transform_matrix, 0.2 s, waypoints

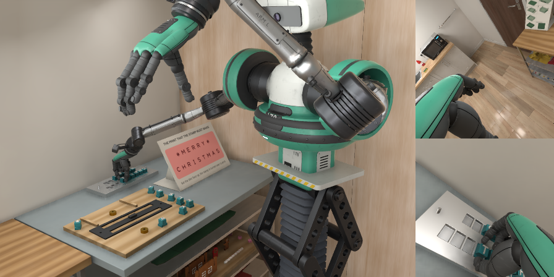R 268 -756 35, 0 1 -100, 31 -95 -1, 14, tips 15 26 124, 15 68 125, 7 43 71, -10 40 63, -22 40 58. L 562 248 575, 0 0 -100, -100 0 0, 96, tips 15 12 123, 21 -106 124, 4 -106 125, -13 -107 122, -28 -104 102. Base. Camera 875 902 728, -51 -81 -29, -84 54 -3
right matrix: 0.950 0.312 -0.003 0.268 0.312 -0.950 0.007 -0.756 -0.001 -0.008 -1.000 0.035; gripper: 0.014; thumb: 0.015 0.026 0.124; index: 0.015 0.068 0.125; middle: 0.007 0.043 0.071; ring: -0.010 0.040 0.063; little: -0.022 0.040 0.058
left matrix: 0.001 -1.000 -0.002 0.562 -1.000 -0.001 -0.003 0.248 0.003 0.002 -1.000 0.575; gripper: 0.096; thumb: 0.015 0.012 0.123; index: 0.021 -0.106 0.124; middle: 0.004 -0.106 0.125; ring: -0.013 -0.107 0.122; little: -0.028 -0.104 0.102
base: 0.000 0.000 0.000

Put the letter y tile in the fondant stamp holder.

right matrix: 0.950 0.312 -0.003 0.268 0.312 -0.950 0.007 -0.757 -0.001 -0.008 -1.000 0.039; index: 0.016 0.067 0.125; middle: 0.007 0.043 0.074; ring: -0.010 0.040 0.065; little: -0.022 0.040 0.059
